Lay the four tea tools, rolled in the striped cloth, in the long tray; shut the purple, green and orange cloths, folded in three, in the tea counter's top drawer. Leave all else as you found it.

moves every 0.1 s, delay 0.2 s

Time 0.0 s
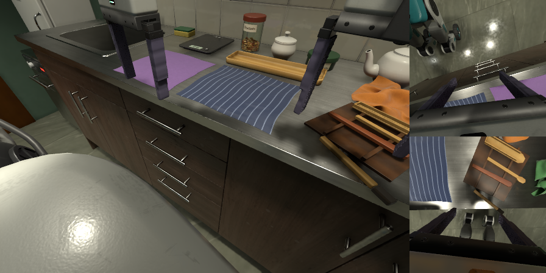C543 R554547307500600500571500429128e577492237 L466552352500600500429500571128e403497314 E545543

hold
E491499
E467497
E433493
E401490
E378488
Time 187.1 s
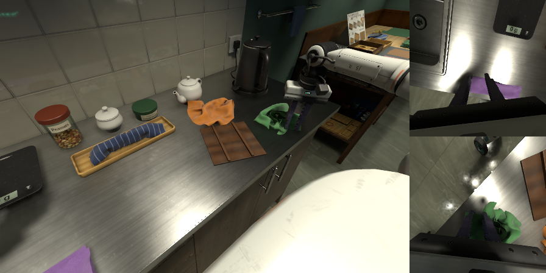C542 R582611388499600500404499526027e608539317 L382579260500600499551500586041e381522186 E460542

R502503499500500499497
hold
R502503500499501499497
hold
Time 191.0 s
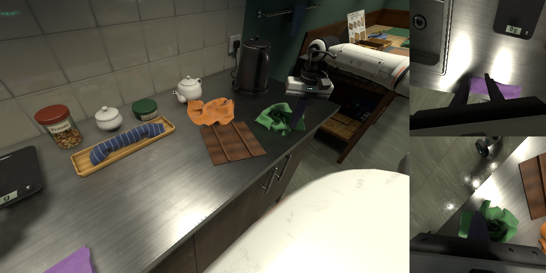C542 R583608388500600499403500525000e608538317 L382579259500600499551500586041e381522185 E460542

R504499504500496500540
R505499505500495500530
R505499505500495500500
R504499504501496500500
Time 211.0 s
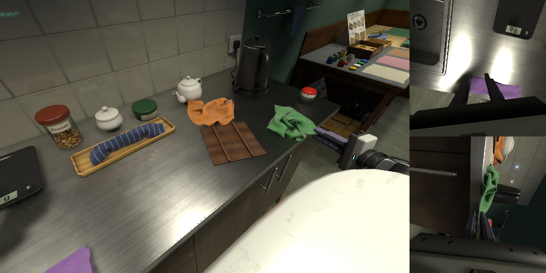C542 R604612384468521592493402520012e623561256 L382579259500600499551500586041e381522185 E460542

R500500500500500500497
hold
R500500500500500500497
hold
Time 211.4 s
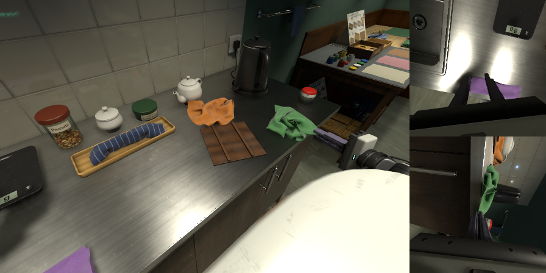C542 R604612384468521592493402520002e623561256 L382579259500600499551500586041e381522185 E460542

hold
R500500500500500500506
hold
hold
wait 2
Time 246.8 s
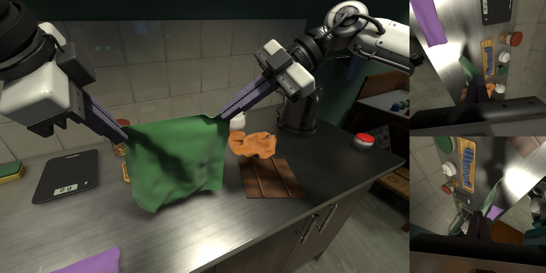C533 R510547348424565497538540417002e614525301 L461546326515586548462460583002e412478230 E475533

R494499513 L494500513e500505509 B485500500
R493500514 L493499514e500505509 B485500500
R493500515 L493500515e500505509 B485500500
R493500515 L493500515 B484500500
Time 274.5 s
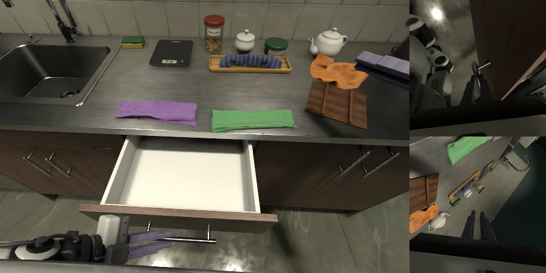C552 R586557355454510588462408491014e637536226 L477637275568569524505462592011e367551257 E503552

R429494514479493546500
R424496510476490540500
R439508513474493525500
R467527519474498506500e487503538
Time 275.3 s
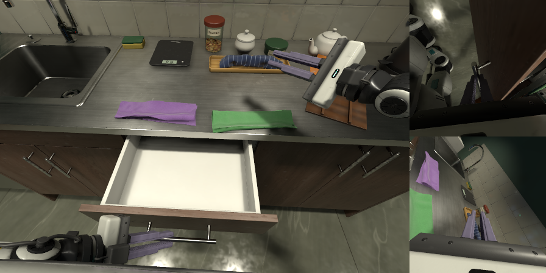C552 R544569370442528576537426556014e627554259 L478637275568569525505462592011e368551257 E503552

R504527496479500484500e488481527
R506521491480501484500e488480524
R509515488481501484500e487477523
R512509486482500484500e487475521
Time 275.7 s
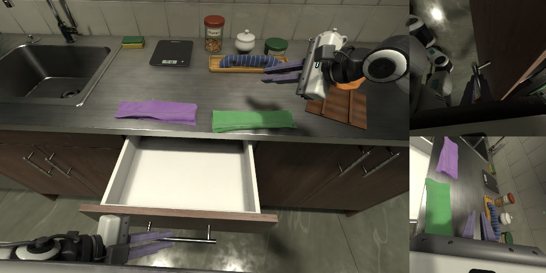C552 R545582369453563561522441578014e622546270 L478637275568569525505462592011e368551257 E503552

R515505484484500485500e488477517
R516500483485500485500e489477515
R517496484487501485500e488476513
R517493484488501486500e488479512
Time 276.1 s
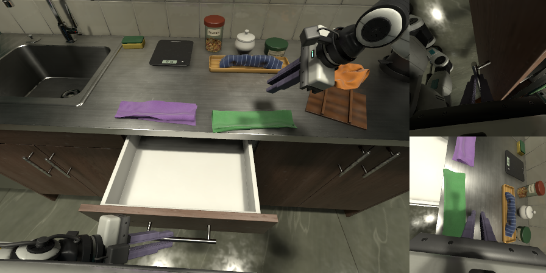C552 R550586363470586542511459591014e617536278 L478637275568569525505462592011e368551257 E503552

R516491485489501488500e490480508
R515491486491501490500e491483507
R514490488493502491500e493487505
R512490490494502492500e494488504
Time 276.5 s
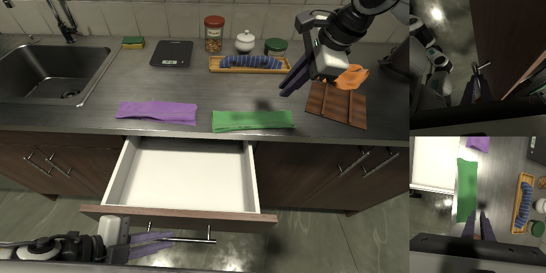C552 R557582356489596527506474596014e613527282 L478636275568569525505462592011e368551257 E503552

R509493491495501494500e494490504
R507494494496500496500e496492502
R505497496498500497500e497494501
hold
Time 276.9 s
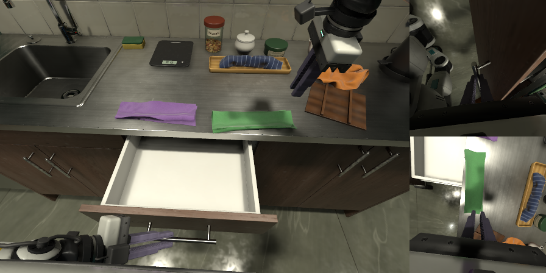C552 R562578352499598519505481598014e611523283 L478637275568569525505462592011e368551257 E503552

hold
hold
L500500500500500500500
R500500500
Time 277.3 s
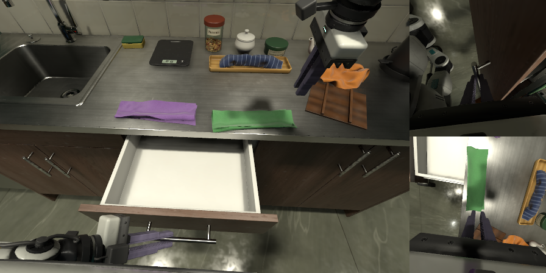C552 R563577351501598518505482598014e611522283 L478636275568569525505462592011e367551257 E503552

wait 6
R500500500500500500512 L500500500500500500514
hold
hold
hold
hold
hold
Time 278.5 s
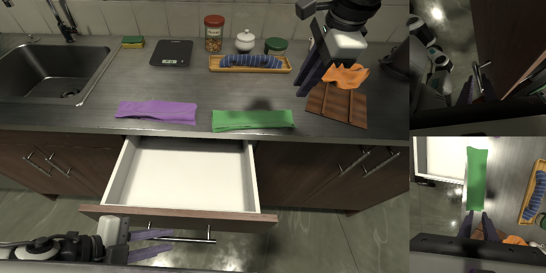C552 R563577351501598518505482598026e610522283 L478636274568569524505462592025e367551257 E503552

hold
Le499502496
Le498504491
Le497505488
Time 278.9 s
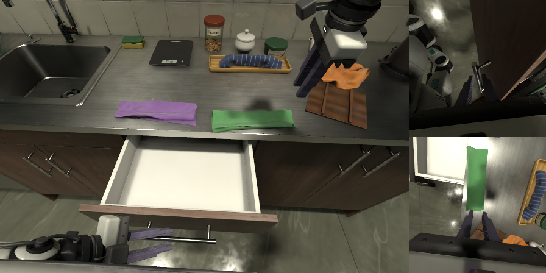C552 R563577351501598518505482598026e610522283 L478636275568569524505462592025e367551257 E503552

Le497505487
Le497504488
Le498504489
Le498504490
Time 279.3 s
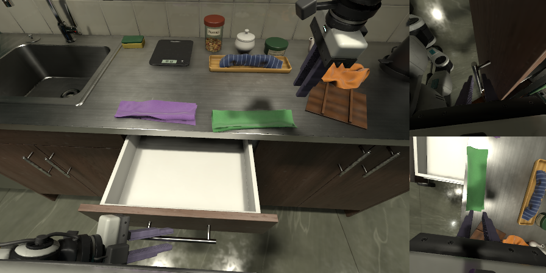C552 R563577351501598518505482598026e610522283 L477636275568569524505462592025e366553251 E503552

Le498504490
Le499504491
Le499504490
Le499504490
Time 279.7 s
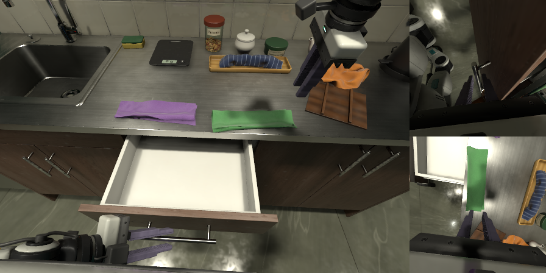C552 R563577351501598518505482598026e610522283 L477636275568569524505462592025e366555247 E503552

Le500505490
Le500505490
Le500505490
Le500505489
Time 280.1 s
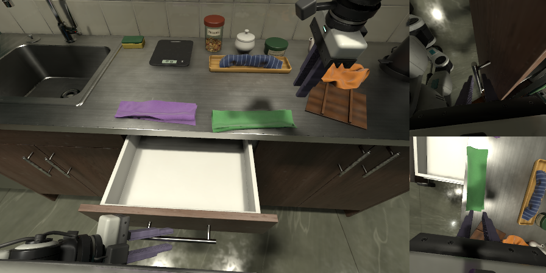C552 R563577351501598518505482598026e610522283 L477637275568569524505462592025e366557243 E503552

Le501505489
L500500499499500499500
hold
L497499499499501498500
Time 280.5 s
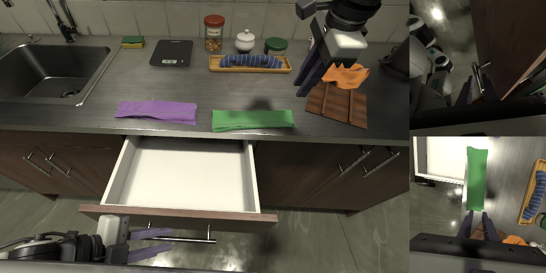C552 R563577351501598518505482598026e610522283 L478637275568569524505462593025e366559239 E503552

L495496498498501497500
L493492497497501496500
L492489496496502495500
R500501500 L492489497495503496500
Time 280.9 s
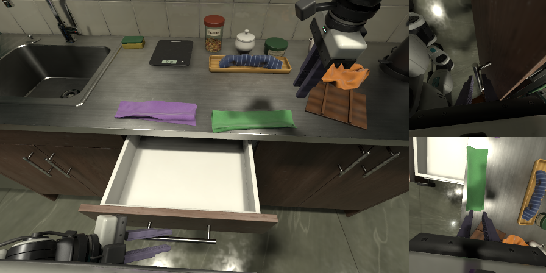C552 R563577351501598518505482598026e610522283 L476636274571567522505465593025e364554240 E503552

R500501500499500500500 L493489499496502496500
R500501500 L494489500496500497500
R499501500 L494490499496500497500
R500502500 L494488499495501497500
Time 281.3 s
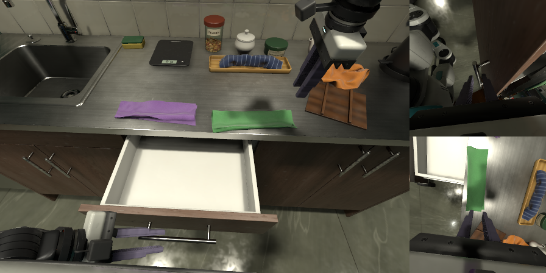C552 R563578351501599517505483598026e610522283 L472631273575564516505470595025e363545242 E503552

R500502500 L493483501495501497500
R500502500 L494479500494501496500
R500503501 L494478501493501495500
R500504501499500500500 L495475504492501495500
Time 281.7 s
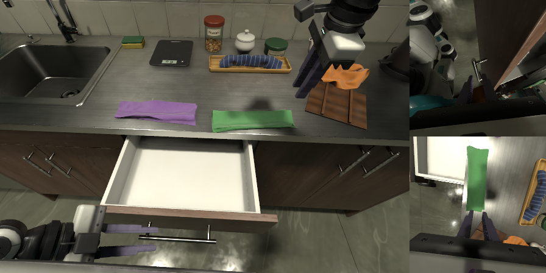C552 R562578351501599517505483598026e610522283 L469624273578562510505477597025e362537239 E503552

R499505501 L497471509492501496500
R499506501499500500500 L503473519494501500500
R500507501498500500500 L510480529497500506500
R500508502 L515484536499499509500
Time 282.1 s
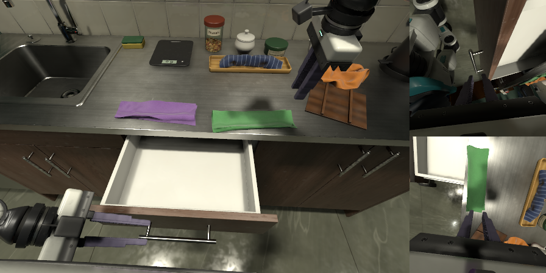C552 R562580352501599516505484599026e609523284 L467613276581558503505488599025e362533238 E503552

R499509502498500500500 L516485540501498510500
R499510502 L517485541501498511500e511532541
R499511502498500501500 L517485541501498511500
R499511502498500501500 L518486541501498511500
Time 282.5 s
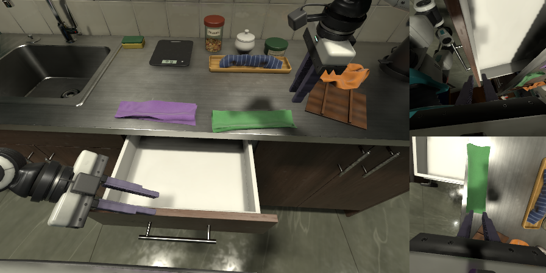C552 R562584352501599513505487599026e608525286 L474605292572569503506490599025e365546251 E503552

R499512502498500500500 L520488539500498512500
R499513502498500500500 L523491538500498512500
R499513502498500500500 L526493537500498513500
R499512502498500500500 L527494535500498513500
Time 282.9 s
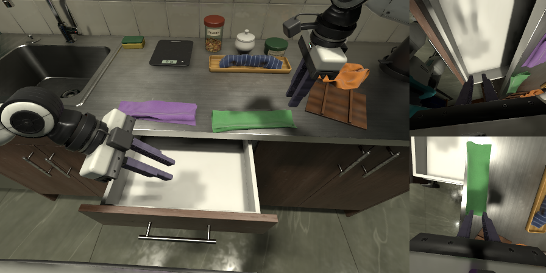C552 R562590353500600509505491599026e607527287 L484599312557582505506490599025e378556276 E503552

R500511502498500500500 L528494535500499513500e550490549
R500511502498501500500 L527495535500499513500
R499510502498500500500 L527494535500499513500
R499509502498500500500 L526497534500499513500
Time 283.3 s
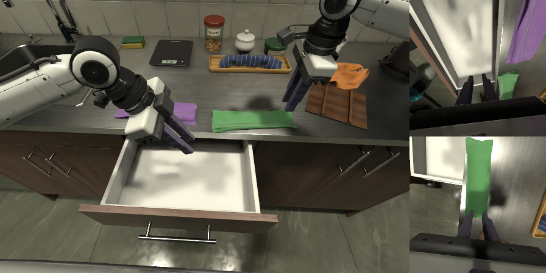C552 R561594354500600506505494600026e604530289 L494597325542591505506492600025e401552298 E503552

R499508501 L525500532500499513500
R500507501499500500500 L522504529500499512500
R500506501499500500500 L520507526500499511500
R499506501499500500500 L517509524500499510500
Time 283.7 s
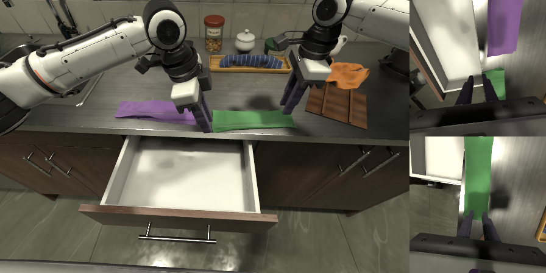C552 R561598355500600503506497600026e603531290 L506596341521598504506495600025e425545308 E503552

R499505501499500500500 L516510522499500510500
R500504501 L514509519499500509500
R500503501 L512508516500500507500
R500502500 L508505512501500504500
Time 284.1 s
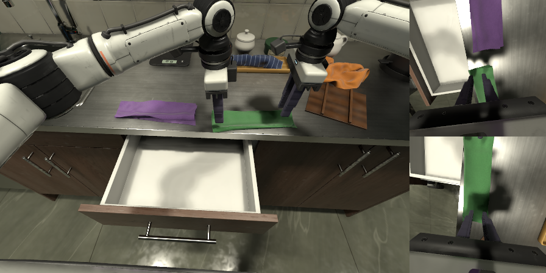C552 R561600355500600502506498600026e602532291 L513599350507600502506498600025e447541310 E503552

L505504507501500502500
R500501500499500500500 L502503504500500501500
L501501502
hold
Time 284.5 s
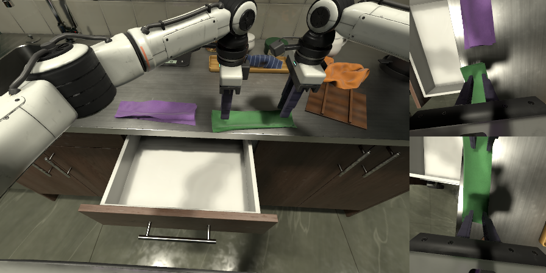C552 R561601355500600501506499600026e601533291 L516601354500600501506499600025e456540308 E503552

R499499500
hold
hold
R500501499 L500502499
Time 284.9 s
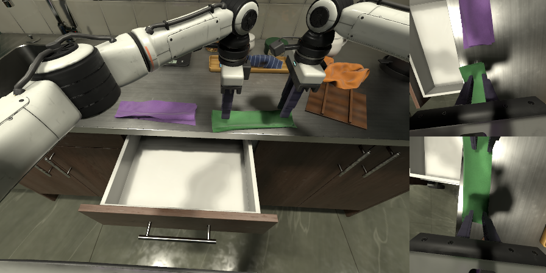C552 R561601355500600501506499600026e601533292 L516601354500600501506498600025e456540308 E503552

R500503498 L500504499
R500506497 L500506497
R500508497499500500500 L500508496499500500500
R500508497e500501500 L500508497
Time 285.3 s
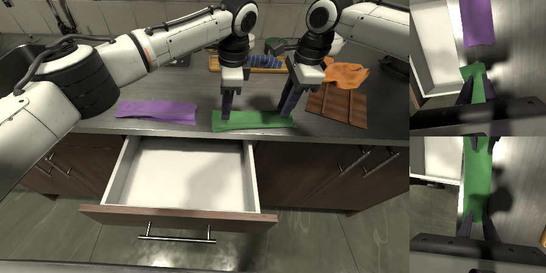C552 R560602355500600501505499600026e602533291 L516602354500600502506498600025e456541308 E503552

R500507498e500499500 L500507498499500500500
R501505499 L500505499
R500504499 L500504500
R500503500 L500503500
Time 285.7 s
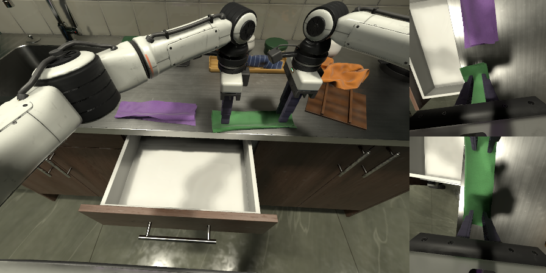C552 R561606354500600500505500600026e602534291 L516606353500600500505500600025e455542308 E503552

R500502500
L500501500
hold
hold
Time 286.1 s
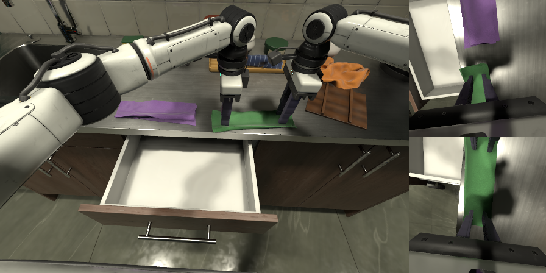C552 R561607354500600500506500600026e602534291 L516607353500600500506500600025e455543308 E503552

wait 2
R500501500 L500501500
L500502500
R500502500 L500502500
L500502500
R500502500
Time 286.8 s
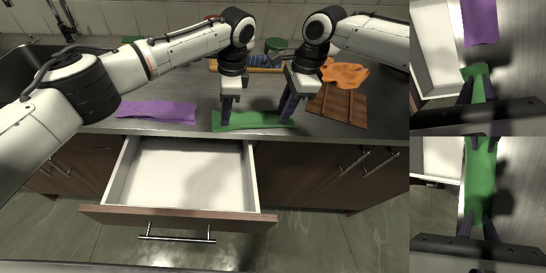C552 R561607354500600500506500600026e602534291 L516607353500600500506500600025e456543308 E503552

hold
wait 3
R500501499 L500502499
R500501497 L500501498
R500501495 L500501497
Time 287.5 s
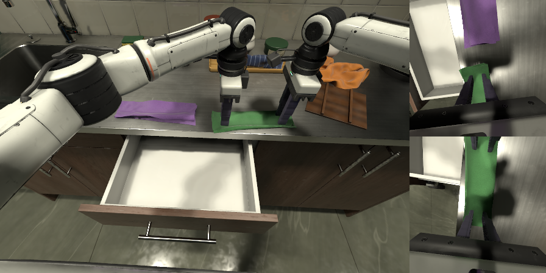C552 R560607354500600500505500600026e602535291 L516607353500600500506500600025e455543308 E503552

R500501494 L500501495
R500501492 L500501494
R500501491499500500500 L499501494
R500501490 L499501493
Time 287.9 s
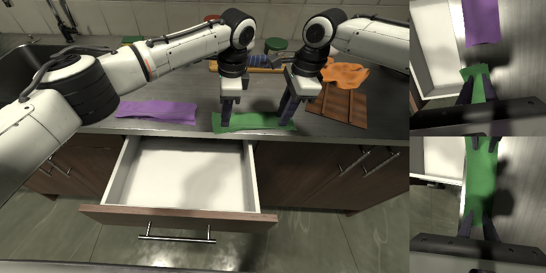C552 R560607351500600500505500600026e604535290 L516607351500600500506500600025e454544308 E503552

R499501490 L500501493
R499501490 L500501494
R500501491 L500501494
R500502493 L499501495
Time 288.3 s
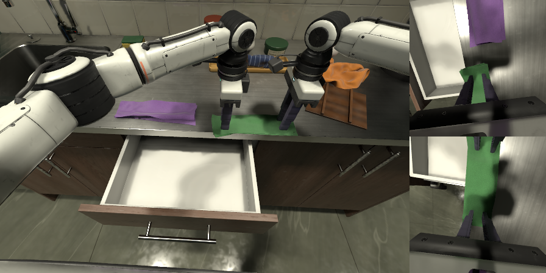C552 R560607347500600500506500600026e606535288 L516607348500600500506500600025e452544309 E503552

R500501495 L499502496
R500501496
L500501499
hold
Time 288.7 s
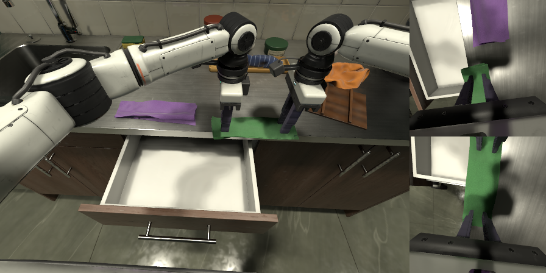C552 R560608344500600500506500600026e608535287 L516607346500600500506499600025e451545309 E503552

hold
R500500500 L500500499
R500499500 L500499499
R500496500 L500496500
R500493500 L500493500
